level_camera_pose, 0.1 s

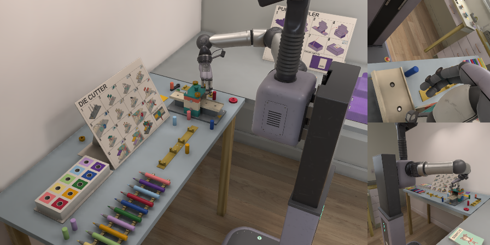R 105 880 1449, 0 100 0, 4 0 -100, 32, tips 15 17 104, 20 62 105, 6 62 105, -8 34 55. Base. Camera 1007, 0 59 81, 100 0 0
R526720612500600500504500400032t500500500i500500500m500500500r500500500 B500500500

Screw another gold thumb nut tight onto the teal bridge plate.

R521720614500600500503500400032t499501500
